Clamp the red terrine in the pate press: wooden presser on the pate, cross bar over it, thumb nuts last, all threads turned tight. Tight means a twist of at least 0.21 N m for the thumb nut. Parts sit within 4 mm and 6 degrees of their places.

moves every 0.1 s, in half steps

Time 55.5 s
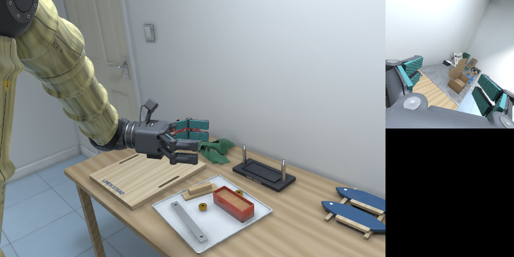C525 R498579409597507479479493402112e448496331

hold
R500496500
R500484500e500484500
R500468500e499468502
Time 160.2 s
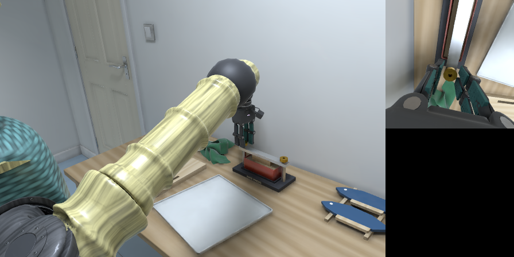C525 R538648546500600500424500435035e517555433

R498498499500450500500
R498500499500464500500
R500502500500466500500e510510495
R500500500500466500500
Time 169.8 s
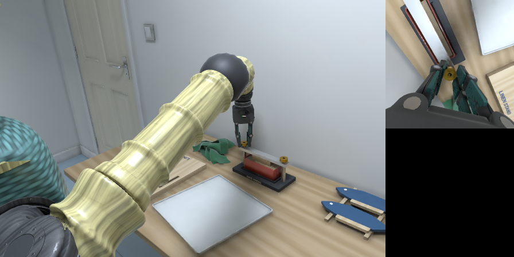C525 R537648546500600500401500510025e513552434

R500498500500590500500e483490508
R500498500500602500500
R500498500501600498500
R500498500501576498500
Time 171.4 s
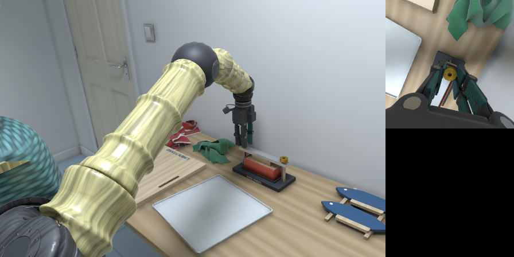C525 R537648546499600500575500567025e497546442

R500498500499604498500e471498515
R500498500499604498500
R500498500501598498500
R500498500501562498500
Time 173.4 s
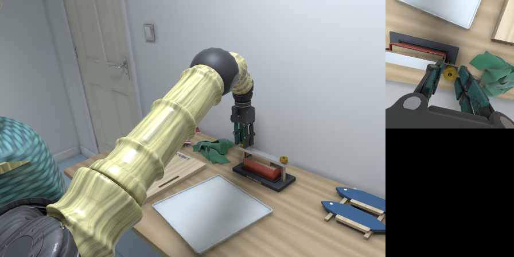C525 R537648546501600500432500573035e508549437

R498498499500396500500
R500500500499396502500e529518487
R500500500499394502500
R500502500500394500500
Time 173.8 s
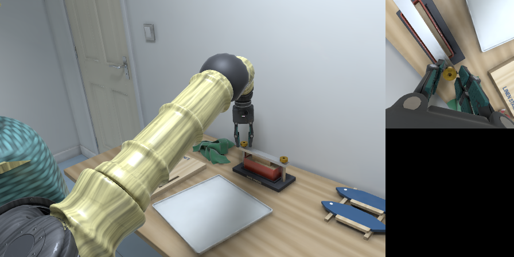C525 R537648546500600500400500504035e513552435

R500500500500396500500
R498500499500396500500e524518488
R500500500500396500500
R500500500500396500500
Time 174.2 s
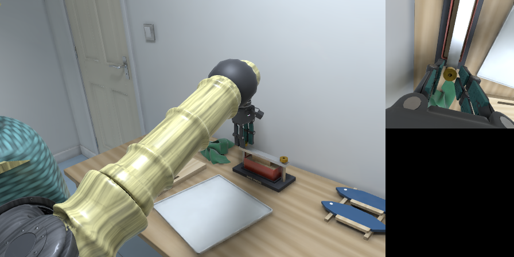C525 R538648546500600500426501433035e518555432

R498500499499396502500
R498500499499396502500e519522493
R502500501500402500500
R500500500500438500500
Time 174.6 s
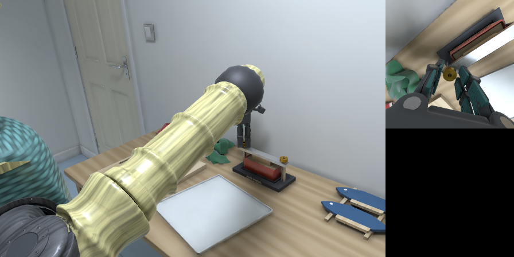C525 R538648546500600500489500401035e521559431

R498498499500486500484
R498498499500540500500
R500500500500582500500e490490505
R500500500501602498500
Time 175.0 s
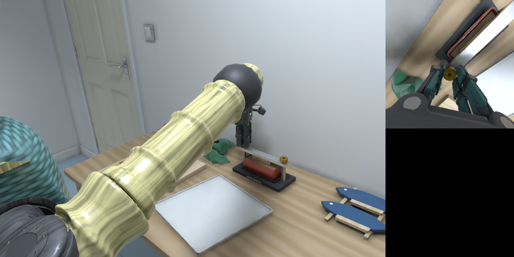C525 R537648546500600500454500411025e520558431

R500500500501600498500
R500500500500576500500
R500500500500550500500e494496505
R500500500500538500500
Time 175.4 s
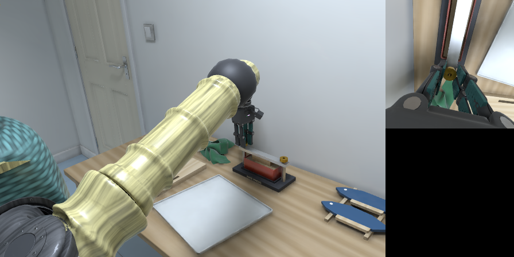C525 R537648546500600500418500442025e517555432

R500500500500534500500
R500500500500534500500
R500500500500534500500
R500500500501534498500
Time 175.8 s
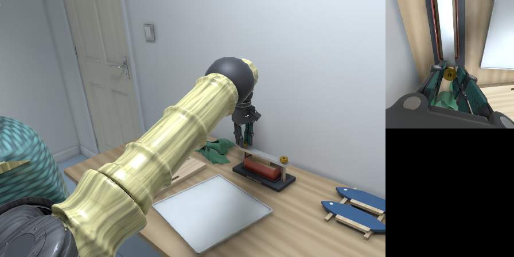C525 R537648546500600500405500468025e516554433

R500500500498534499500
R500500500500534500500
R500500500501534498500
R500500500501536498500e497498503
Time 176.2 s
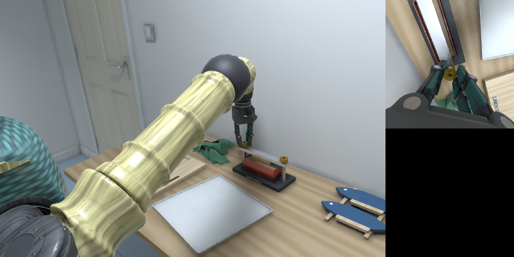C525 R537648546500600500401500490025e514553434

R500500500500540500500
R500500500500562500500
R500500500501588498500
R500500500501602498500
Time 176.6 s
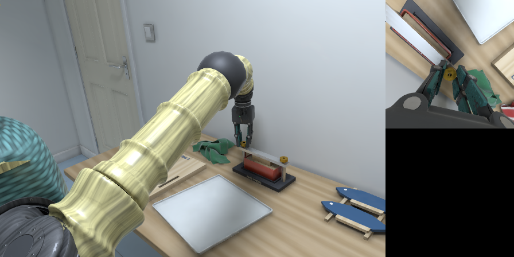C525 R537648546500600501410500545025e512551435

R500500500498604499500
R500500500498604499500e475492514
R500500500501606498500
R500500500501606498500
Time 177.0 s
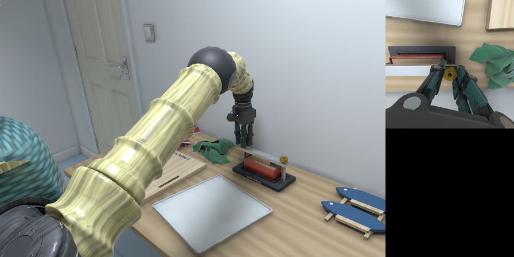C525 R537648546500600500468500595025e507548438

R500500500499604498500
R500500500499604498500e473492513
R500500500501604498500
R500500500500604500500
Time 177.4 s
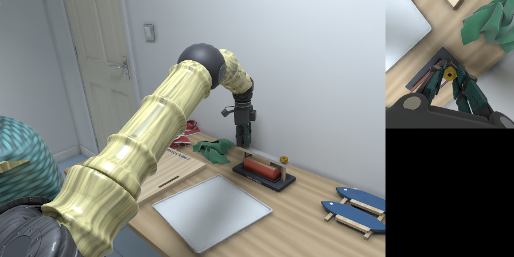C525 R537648546500600500534500594025e501546441

R500500500501604498500
R500498500501604498500
R500498500499604498500
R500498500501606498500e471498515
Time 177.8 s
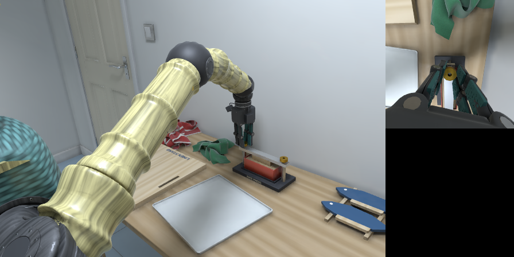C525 R537648546500600500594500534025e494545444

R500498500501598498500
R500498500501562498500
hold
hold
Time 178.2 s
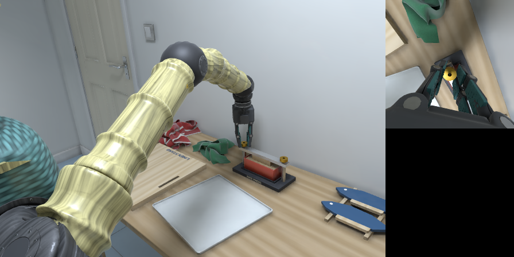C525 R537649546500600500600500497025e490545445

R500498500500500500500
hold
R500498500500492500511
R500498500500456500500
R500500500500418500500
